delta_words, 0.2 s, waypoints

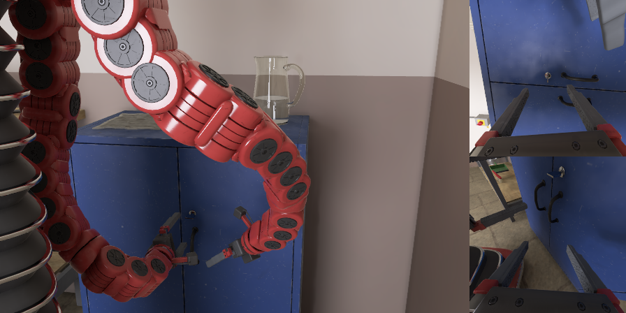R -35 588 1034, -54 63 56, 76 7 65, 80. L -156 518 1063, 18 0 98, 17 99 -3, 80. Camera 1187, 0 27 96, 100 1 0

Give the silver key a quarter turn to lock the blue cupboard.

done
